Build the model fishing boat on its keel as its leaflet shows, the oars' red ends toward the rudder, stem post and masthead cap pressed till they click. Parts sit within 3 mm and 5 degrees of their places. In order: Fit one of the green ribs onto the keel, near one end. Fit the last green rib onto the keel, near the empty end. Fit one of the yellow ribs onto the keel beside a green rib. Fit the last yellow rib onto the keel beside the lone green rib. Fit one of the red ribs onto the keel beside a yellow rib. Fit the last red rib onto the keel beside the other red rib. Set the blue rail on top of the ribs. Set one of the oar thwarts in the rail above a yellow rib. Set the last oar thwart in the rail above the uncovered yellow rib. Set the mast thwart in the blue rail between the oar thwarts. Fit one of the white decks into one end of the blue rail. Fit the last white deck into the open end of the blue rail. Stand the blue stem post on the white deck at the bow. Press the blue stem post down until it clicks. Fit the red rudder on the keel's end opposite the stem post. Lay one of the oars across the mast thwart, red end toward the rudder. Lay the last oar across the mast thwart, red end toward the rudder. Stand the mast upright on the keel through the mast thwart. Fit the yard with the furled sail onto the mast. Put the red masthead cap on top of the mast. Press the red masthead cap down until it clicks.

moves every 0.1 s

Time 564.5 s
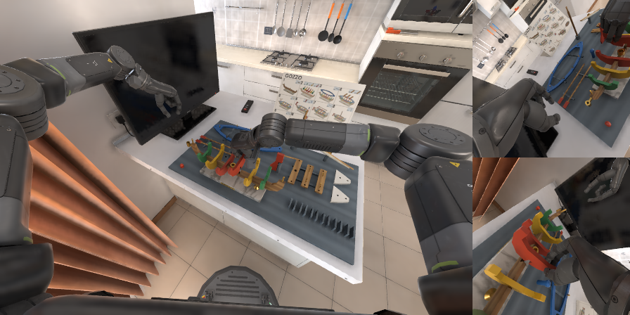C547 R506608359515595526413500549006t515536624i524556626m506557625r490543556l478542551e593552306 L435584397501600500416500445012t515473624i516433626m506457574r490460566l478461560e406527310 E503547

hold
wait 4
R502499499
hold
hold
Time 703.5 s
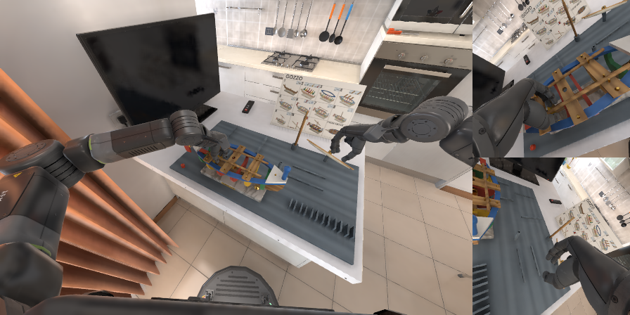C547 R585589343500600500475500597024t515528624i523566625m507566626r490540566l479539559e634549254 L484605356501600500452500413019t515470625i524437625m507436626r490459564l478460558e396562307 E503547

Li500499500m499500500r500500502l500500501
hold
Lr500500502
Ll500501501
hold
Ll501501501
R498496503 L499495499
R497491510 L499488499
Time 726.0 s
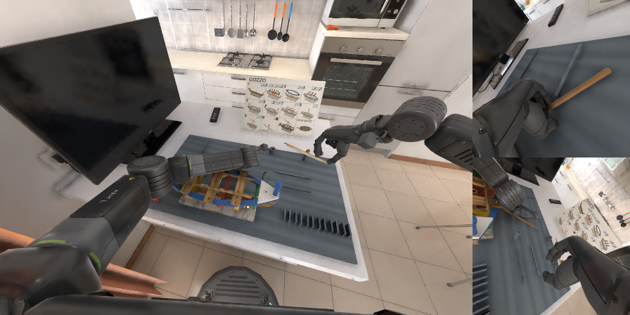C547 R571589340500600500450500587024t515527624i524566625m506566625r490540566l478539560e632550259 L497644369500600500562500422002t518466606i518441608m506456574r490460566l478461560e441582316 E503547

L500501498t500498498i500502498m500500497r500500497l501500497
Lt500496499i500503499
L499500498m500500497r500500497l501500497
Lm500500497r500500497l501500498
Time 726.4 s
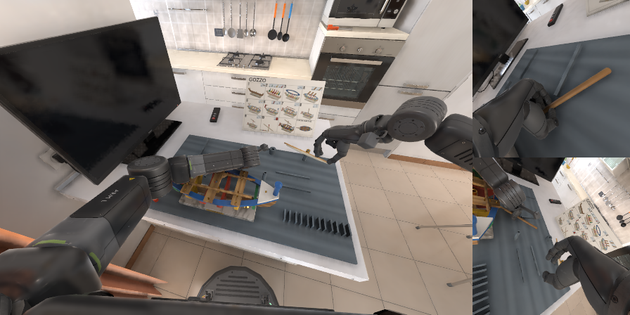C547 R571589340500600500450500587024t515527624i524566625m506566625r490540566l478539560e632550259 L497644369500600500562500422001t518465606i518442607m507456570r490460562l479461556e441582316 E503547

Lm500500497l500500498
Li500503499m500500497r500500497l500500498
Lm500500497l500499498
hold
L499500499m500499498r500499498l500499499
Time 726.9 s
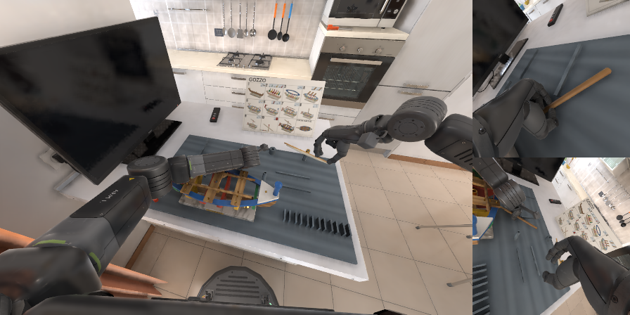C547 R571589340500600500450500587024t515527624i524566625m506566625r490540566l478539560e632550259 L497644369500600500562500422001t518465606i518442607m507456566r490460559l479460553e441582316 E503547

L499497499
L499493499
L499490499r499498499l500499499
L499488499
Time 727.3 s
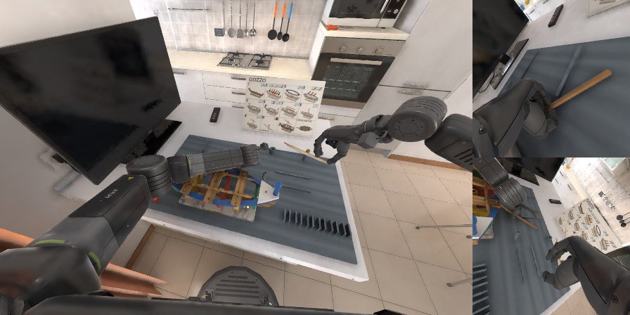C547 R571589340500600500450500587024t515527624i524566625m506566625r490540566l478539560e632550259 L497643368500600500562500422001t517465606i518442607m507455565r490459558l478459553e441581316 E503547

L499488499
L499488499
L499489499
L498490500
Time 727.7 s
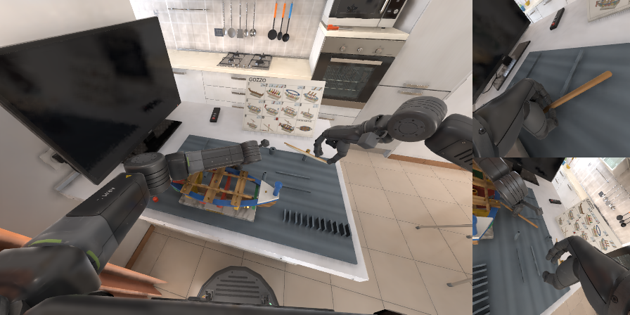C547 R571589340500600500450500587024t515527624i524566625m506566625r490540566l478539560e632550259 L497638368500600500562500422001t517465606i518442607m507455565r490458557l478459552e440580317 E503547

L498493500
hold
hold
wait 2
L499491499
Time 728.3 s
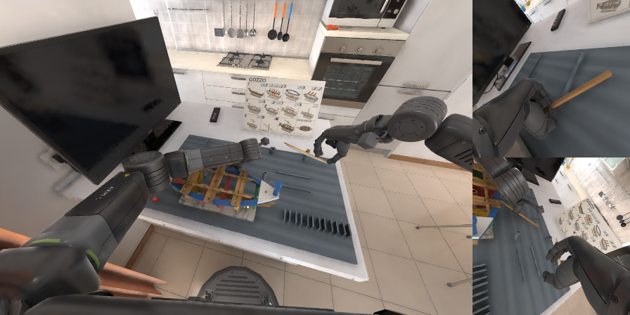C547 R571589340500600500450500587024t515527624i524566625m506566625r490540566l478539560e632550259 L497637369500600500562500422001t517465606i518442607m507455565r490458557l478459552e440579317 E503547

L499480499
L499458499e496480507
L499440499e497470510
L500429499e498460511
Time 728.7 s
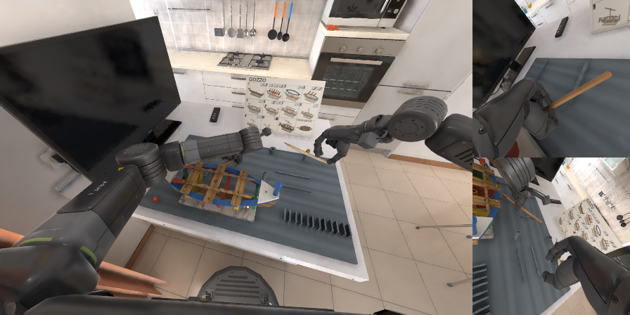C547 R571589340500600500450500587024t515527624i524566625m506566625r490540566l478539560e632549259 L497622369500600500562500422001t517465606i518442607m507455565r490458557l478459552e438572319 E503547

L500429499e500447511
L499433499e501439509
Re500502500 L499441499e500440504
L499464499e502460501
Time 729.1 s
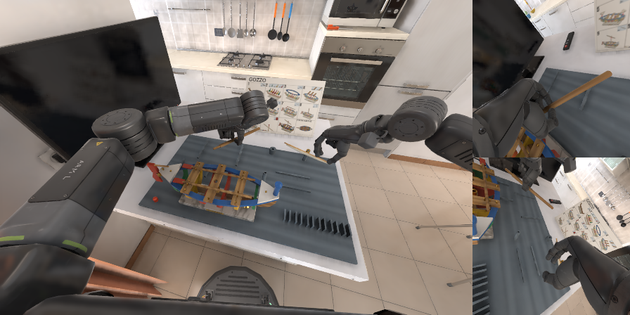C547 R571589340500600500450500587024t515527624i524566625m506566625r490540566l478539560e632550259 L497595369500600500562500422001t517465606i518442607m507455565r490458557l478459552e437549323 E503547

L499484499e502480500
Le502495500
hold
hold
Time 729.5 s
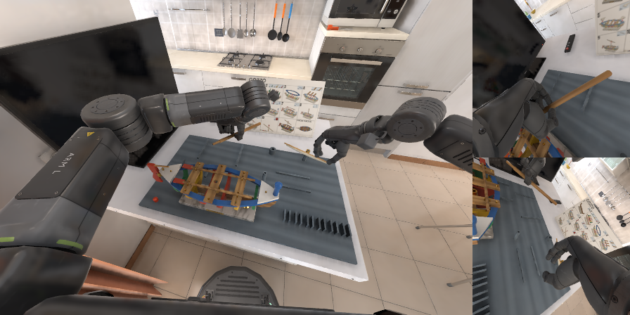C547 R571589340500600500450500587024t515527624i524566625m506566625r490540566l478539560e632550259 L497592369500600500562500422001t517465606i518442607m507455565r490458557l478459552e438544322 E503547

hold
hold
hold
B499500501
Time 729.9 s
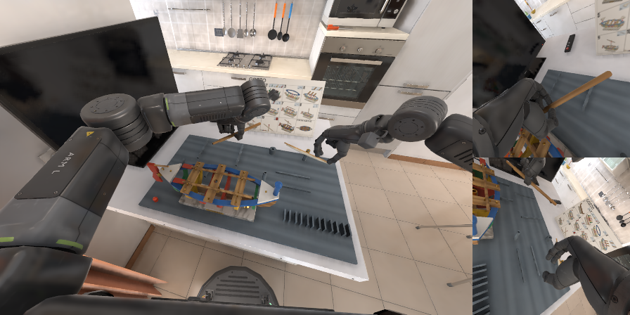C547 R571589340500600500450500587024t515527624i524566625m506566625r490540566l478539560e632550259 L497592369500600500562500422001t517465606i518442607m507455565r490458557l478459552e438544323 E503547

B494496510
B484488527
B472480545
B464474558
